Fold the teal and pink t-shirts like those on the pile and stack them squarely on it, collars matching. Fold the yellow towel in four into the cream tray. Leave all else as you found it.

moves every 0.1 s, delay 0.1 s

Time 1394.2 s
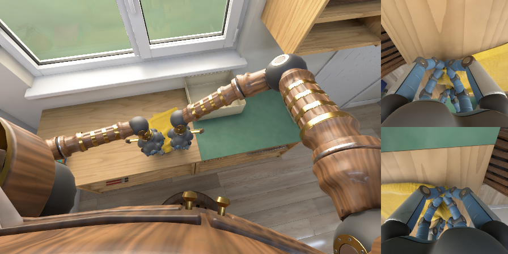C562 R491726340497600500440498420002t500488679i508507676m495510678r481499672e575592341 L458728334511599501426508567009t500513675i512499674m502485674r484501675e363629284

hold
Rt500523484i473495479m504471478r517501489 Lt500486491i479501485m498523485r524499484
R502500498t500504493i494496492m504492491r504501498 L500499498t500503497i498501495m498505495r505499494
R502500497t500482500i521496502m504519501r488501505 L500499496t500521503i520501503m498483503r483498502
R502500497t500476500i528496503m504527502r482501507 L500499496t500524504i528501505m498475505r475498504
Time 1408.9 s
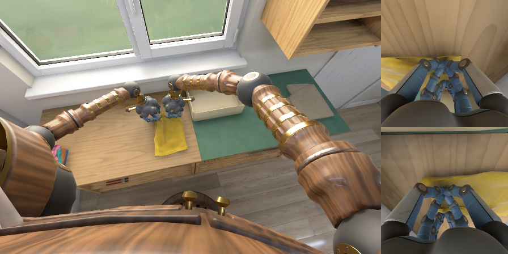C562 R477728393487599497445490417005t500487676i509499675m500511676r490499675e554604337 L451728387524597504421517559002t500510678i510500678m503489676r489502676e375630303

R507500501502500495500i494501496m500493496
R507500501501500494500t500503499i495501497m500494497r506501497
R507500500501500494500i496500498r505501498
R507500501501500494500t500502499m500495498r504501498
R507500501501500495500i497500499m500496499r503501499
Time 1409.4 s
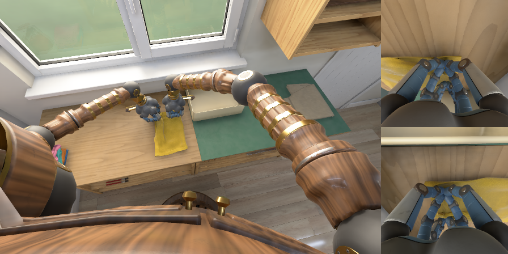C562 R480729394496600499444497417005t500487676i510500675m500512676r490499676e551603337 L451728387524597504421517559002t500510678i510500678m503489676r489502676e375630303

R507500501501500496500t500500501i499500500m500498499r501500500
R508500502t500499501i501500501m501499500r500500501
R508500502500500499500m501500500r499500501
R507500501i501500501 L502503499
Rt500499501i502500501m501500500r498500501
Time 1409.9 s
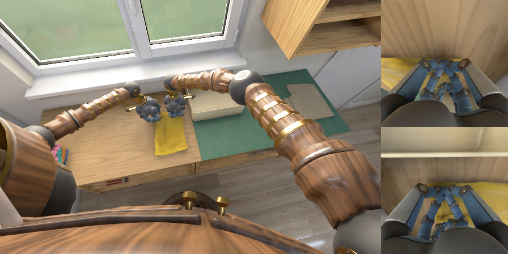C562 R483729395502600500444501417007t500486677i511500676m499513677r489500677e549602337 L451728387524597504421517559002t500510678i510500678m503489676r489502676e375631303

Rt500498501
Ri502500501m501500500
Rm501500501r498500501
hold
L502502499
Ri502500501m501501500 L502503498
L502504498
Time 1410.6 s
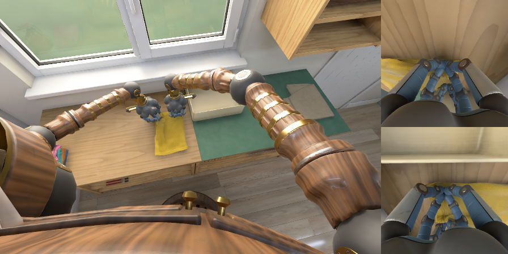C562 R484728395502600500444501417009t500485678i512500677m499514678r488500677e550602337 L451729387524597504421517559002t500510678i510500678m503489676r489502676e375631303

R503501499500500499500r498500501
R505501499501500498500
R507501500501500498500
R508501501500500497500
R508501501500500497500
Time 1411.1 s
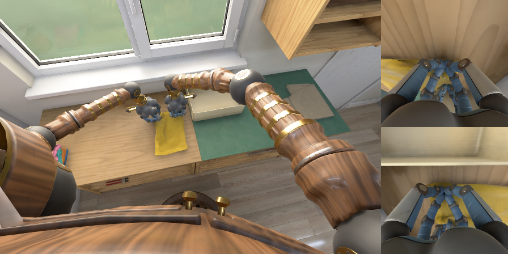C562 R486729396505600501444503417010t500485678i512501677m498515678r487501678e549602337 L451729387524597504421517559002t500510678i510500678m503489676r489502676e375631303

R507501500501500498500
hold
R504501500500500499500
hold
hold
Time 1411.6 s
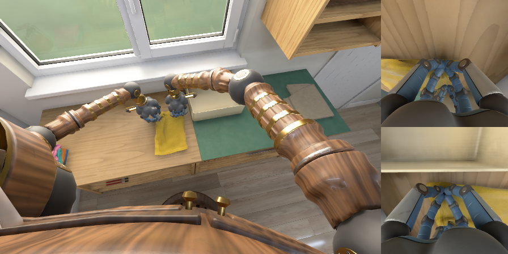C562 R487728396507600501444505417011t500485678i512501677m498516678r487501678e549602337 L451729387524597504421517559002t500510678i510500678m503489676r489502676e375631303

R502501499
R502500499e495499499 L501502499t500478485i469500476m497528480r528498480
R502497499 L501499499499500502500t500494493i487500488m497511491r512498491
R502495499 L501498500499500504500t500513500i511500498m497489500r489498500
R502494499 L501499501499500504500t500519501i521499501m497480503r480497503
R501492498 L500498500500500504500t500519502i523499503m497478504r478497504
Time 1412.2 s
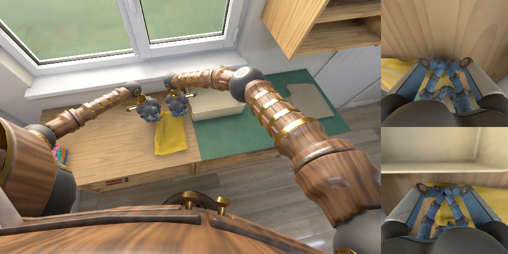C562 R487727396507600501444505417011t500485678i513500678m499516678r487501678e550599337 L451728387521598503421515559013t500516677i514501675m501484675r484502675e376630305

R500491498 L500495500500500504500t500515502i514500503r484499504
R500492498t500499501i504500501m500501501r497500501 L500493500499500503500t500511502i507500502m500495502r493499502
R500493498 L500493500499500503500t500507502i501500501m500500501r500500501
R501493498 L500494500500500504500t500498499i497500499m500503499r504500498
R501492498 L501494501500500504500t500489496i490500495m500510495r511500495
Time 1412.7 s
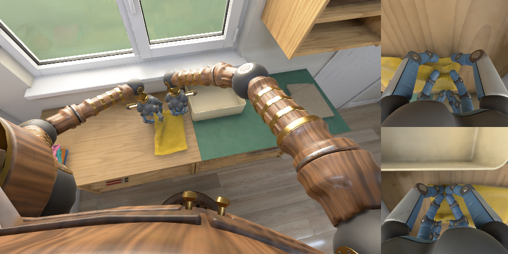C562 R487724396507600501444505417013t500484679i516500678m500516679r485500679e551597338 L450726388516599502420512559050t500536679i533500679m500467679r466500679e376628308

R501492498 L501493501499500504500t500498499i499500499m500502499r502500499
R501493499 L500493500499500503500t500497499i495500498m500506498r506500498
R501493499 L500494500500500503500t500494498i490500496m500511496r511500496
R501492499 L500494500500500504500t500491496i487500494m500513494r513500494
R501493498 L501494500t500504503i508500504m500492504r492500504
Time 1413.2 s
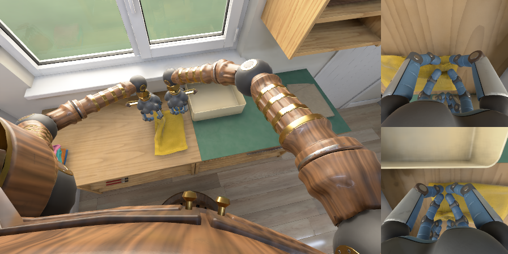C562 R487720396507600501444505417013t500484679i517500679m500516679r484500679e553594340 L450723389508600501419506558027t500526676i521500674m500479674r479500674e377625312

R501497498 Lt500508504m500487506
Lm500488505
hold
hold
R501494494t500495500i504500500m500505500r495500500 L499492495500500501500t500504500i505500500m500495500r495500500
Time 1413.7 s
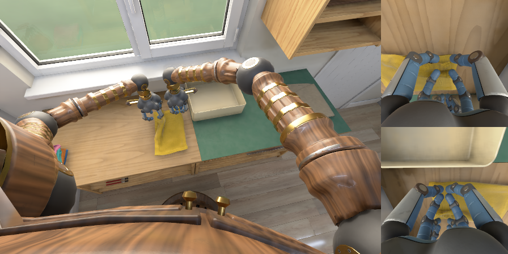C562 R487719396507600501444505417013t500484679i517500679m500516679r484500679e553594340 L450722389507600501419505558043t500532679i531500679m500469679r469500679e377624313

R502489489500500501500t500490500i510500500m500510500r490500500e508490503 L498484491t500510500i510500500m500490500r490500500
R504484483500500502500t500485500i515500500m500515500r485500500e515485506 L497478486500499502500t500510500i510500500m500490500r489500500
R504483478500500503500t500484500i517500500m500517500r482500500e519485506 L497476480499498502500m500493500
R505486475t500484500i518500500m500518500r482500500 L498482476499499502500
R507490473499500502500 L499491474499499503500
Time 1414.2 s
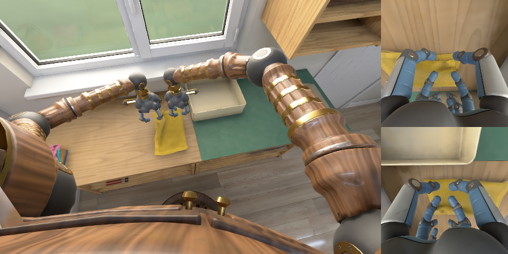C562 R488713389505600502444504417043t500468679i531500678m500530679r470500679e561587342 L448714383505600501418503557064t500542679i541500679m500459679r458500679e373621310

R508494472 L501496471499499504500
R508495471499500502500e517494501 L502497469499500504500
R509496470e515493501 L503498465499500504500
R510496471499500501500e515495500 L504499464499499503500
R508498475e513498499 L505499469498499502500
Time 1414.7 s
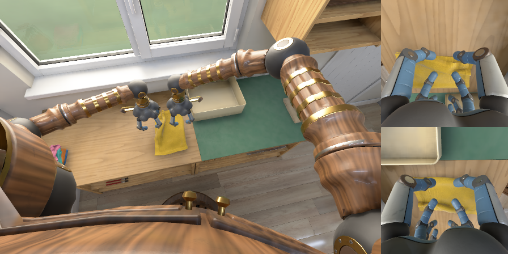C562 R492710372501600501444502417066t500458679i543500678m500543679r457500679e574580344 L448711365497600500417498556066t500543679i542500679m500458679r457500679e368622302

R506499483499500501500e508499500 L504499478499500502500e499499500
R503500491 L502500489
hold
hold
R501499499 L501499499
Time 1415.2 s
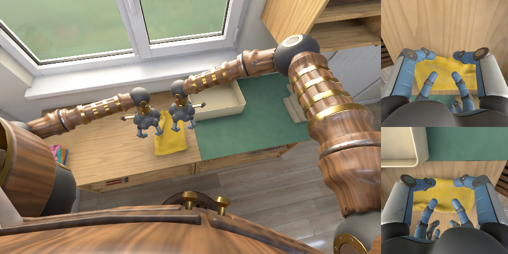C562 R494709367500600500444500417066t500458679i543500678m500543679r457500679e576579344 L449711358495600500417496556066t500543679i542500679m500458679r457500679e367621302

Rt500503500i498500500m500497500r503500500 Lt500497500i497500500m500503500r503500500
R502503499500500499500t500503499i497500499m500496499r504500499 L503502499500500501500t500495499i492500498m500507498r508500498
R502508500501500498500t500510496i486500495m500485495r514500495 L504506500t500498500i498500500m500502500r503500500
R502515500501500496500t500501500i500499500m500499500r501500500 L505512501499500502500
R502519501501500494500t500505499i494500499m500493498r507500498 L506517502499500503500
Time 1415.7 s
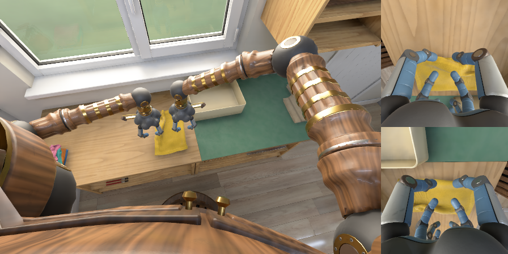C562 R494711367502600500444501417055t500462677i538500677m500537677r463500677e575580344 L450712358495600499417496556058t500539679i538500678m500462678r462500678e368622303

R501521500501500494500t500496502i505500503m500506503r494500503 L505519501500500504500
R500520499502500495500i503500502m500505502e477512498 L503519500500500503500
R501520498 L501519499
R501520498501500499500 L500519498
R501516499 L499515498
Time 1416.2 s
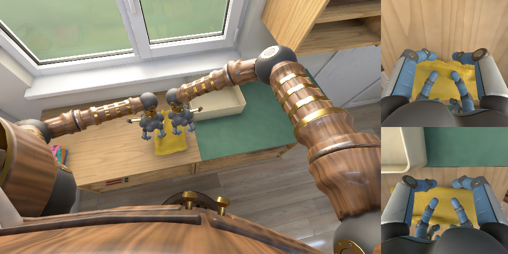C562 R495724367511599502444508417059t500461679i539500679m500539679r461500679e565589342 L451724359490599497417493556060t500540679i539500679m500461679r461500679e374627306

R501510499 L499510499
R501504500 L499505499
Lr498501500
Rr499499500 L500503499500500501500
hold
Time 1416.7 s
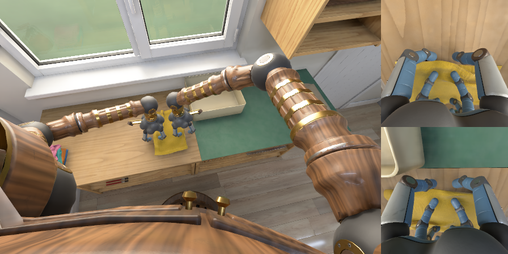C562 R495727368511599502445508417059t500461679i539500679m500539679r461500679e564591342 L451728359490600498417493556060t500540679i539500679m500461678r461499678e374628306

Rt500503500i498500500m499498500r502499500 Lt500497500i497500500m500501501r501501501
R501501499t500505500i495500500m499496500r503500501 L500502499t500495500i495500500m500503501r502500501
R500502498t500505500m499496500r503500501 L501502499t500495500i495500500m500503501r503500501
R499502498t500505500i495500500m499496500r504500500 L502502499t500495500i495500500m500504501r503500501
Rt500505500i495500500m499496500r504500500 L502503499t500495500i495500500m499504500r504500501
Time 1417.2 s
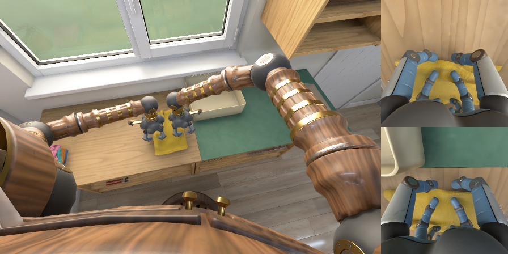C562 R494728368511599502445508417050t500466679i535500679m501535678r464499678e564592342 L451728359490600498417493556052t500535679i535500679m501464679r464501678e375628306

R500502498500500500500t500505500i495500500m499497501r504501501 L502503499t500495500i495500500m499505500r504499500
R499502498t500505500i495500500m499497501r504501501 L502503499500500500500t500495500i495500500m499504500r504499500
R499502498499500500500t500505500i495500500m499497501r504501500 L502503499t500495500i494500500m499504501r504499501
Rt500505500i495500500m499496500r505501500 L502503499t500495500i494500500m498503501r503499501
R500503497500500501500t500505500i495500500m499496500r504501500 L502503499500500500500t500495500i494500500m498504501r503499501
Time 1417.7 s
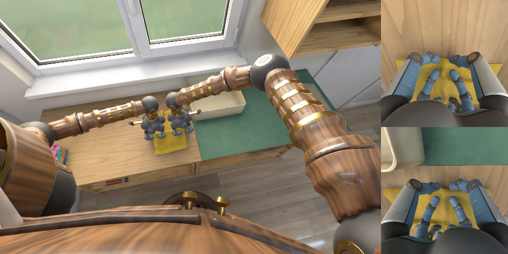C562 R493728368510599502445507417036t500474679i528500679m501529678r471499678e563592342 L452728360491600498417494556036t500526679i527500679m502471678r470502678e375628306

R500503498t500505500i495500500m499496501r504501501 L502504499t500495500i494500500m498504501r504498501
R500503498t500505500i495500500m499497501r504502501 L502504499500499499500t500495500i494500500m498504501r504498501
R500504498499500501500t500505500i494500500m498496501r504502501 L502505499t500495500i494500500m498504501r504498501
R500504498t500505500i494500500m498496501r505502500 L501505499500500500500t500494499i493500499m498504500r504498500
R500505498500500501500t500505500i494500500m498496501r504502501 L502506499500500499500t500494499i493499499m498500500r499498500
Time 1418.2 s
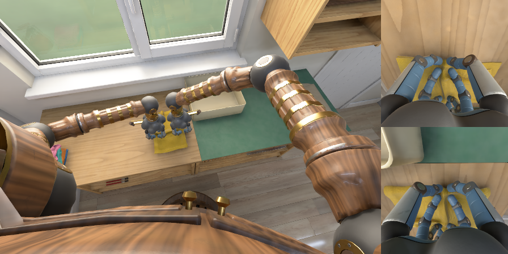C562 R492728368508600501445505417021t500482679i520500679m502523678r477498679e564593342 L454728360493600499417495555023t500520680i520501680m502478679r476502679e375629306

R500505498500500501500t500506499i494500499m498495500r505502500 Lt500494499i492499498
Rt500506499i493500499m498500500r500502500 Lt500497500i492498499
Rt500503499i493500499 L502505499t500495497i490498495m498506498r505499498
Rt500501499i495500499 Lt500485491i476499485m498520490r520499491
Rt500511493i484500490m498486493r514501493 Lt500477485i465499474m498532480r531499481
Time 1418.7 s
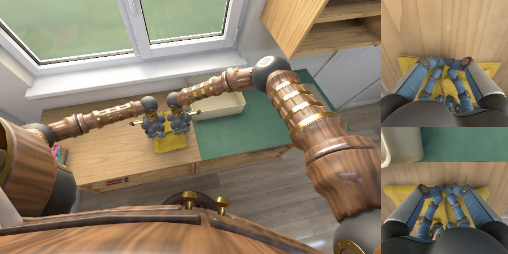C562 R491728368506600502445505417015t500485680i516500681m502520679r480499678e565593342 L454728360494600499417496555018t500515679i516501681m502478678r477501677e375629305

Rt500521487i472500480m498473484r527501484 Lt500476484i463500471m499532478r530500480
Rt500527482i463500471m499464475r535501476
Ri464499472r530501479 Li464501473r523499484
Rm499465476
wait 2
R501500499 L502501499500501499500
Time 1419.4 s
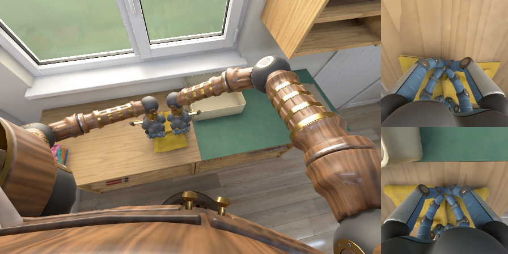C562 R491728368506600501445505417011t500488678i513501679m501518677r488499675e565594342 L454729360494600499417496555007t500511677i513499679m502485676r488502673e375629305

R501496499500500501500e500497501 L502497499
R500491499500500502500e503493502 L502491499501500499500
R500485498500500502500 L502486499501499498500
R500483497500500502500 L502483498501500497500m498528480
R501482498499501503500 L502482498501500497500
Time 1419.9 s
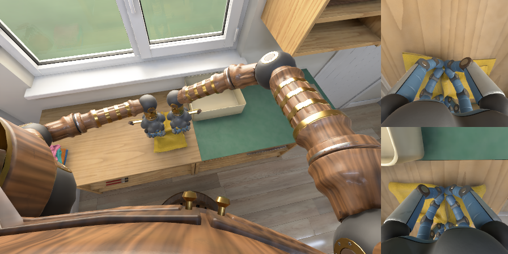C562 R491724367504600501444503417011t500488678i512501678m500518677r488499675e567590342 L455724359497600499417498555006t500511677i513498679m502485675r488502673e374628304

R501483499499501504500 L501482499501500496500
R500484499499501504500 L501484499500500496500
R500487499499501503500e507494501 L501488499500500497500
R500491499499500503500 L501491500501500498500
R501495499500500502500
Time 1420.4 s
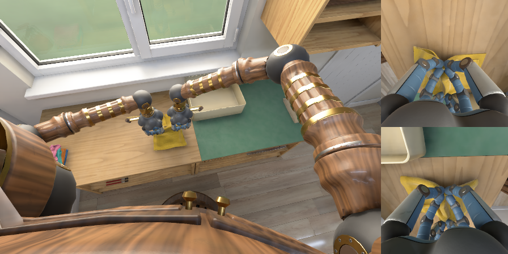C562 R490716367497600499443498418011t500488678i512501678m500518677r488499675e574585343 L455716360503600501417502556006t500511677i513498678m502485675r488502673e369625301

L501498499500500499500
hold
hold
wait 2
R500500499
hold
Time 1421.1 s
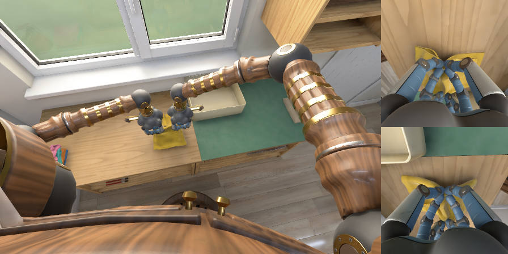C562 R491715367497600499443498418011t500488678i512501678m500518677r488499675e575585343 L455716360504600501417503556006t500511677i513497678m502485675r488502673e369625300

hold
R501500498
hold
hold
R501493499 L501493498
R501486499 L501487498
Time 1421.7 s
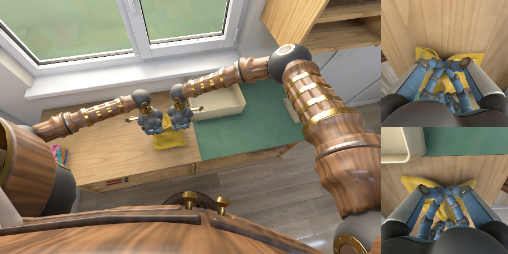C562 R490716367497600499443498418011t500488678i512501678m500518677r488499675e575585343 L455716360504600501417503556006t500511677i513497678m502485675r488502673e369625300

R501480499 L501481499
R500477498e503486502 L501477499
R501473498e502482503 L501473498
R502471498e505483502 L501471498
R502470498e504483502 L501470497
